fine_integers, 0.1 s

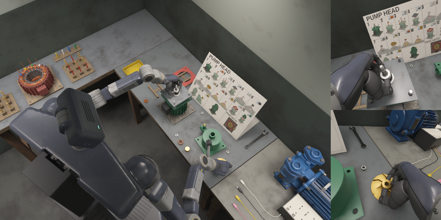R 468 -379 7, 32 12 -94, 37 -93 0, 11, tips 17 28 106, 18 65 108, 6 44 74, -9 40 65, -21 39 59. L 625 19 179, -5 -38 -92, -99 15 -1, 13, tips 17 -27 106, 18 -64 108, 6 -45 63, -10 -43 56, -22 -42 51. Base. Camera -111 -495 1466, 40 33 -86, 59 -81 -3
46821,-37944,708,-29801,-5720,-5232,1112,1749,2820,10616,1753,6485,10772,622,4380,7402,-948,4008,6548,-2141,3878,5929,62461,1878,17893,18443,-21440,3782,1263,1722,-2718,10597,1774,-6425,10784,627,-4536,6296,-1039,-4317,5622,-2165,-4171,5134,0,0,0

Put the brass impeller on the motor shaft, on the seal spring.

46835,-37958,2312,-29810,-5719,-5231,0,1949,4520,9816,2153,4585,9672,620,4404,7128,-948,4007,6266,-2037,3878,5650,62467,1863,17840,18441,-21440,3775,1082,1722,-2817,10597,1774,-6325,10784,629,-4544,6298,-939,-4317,5622,-2191,-4172,5156,8,-1,-1
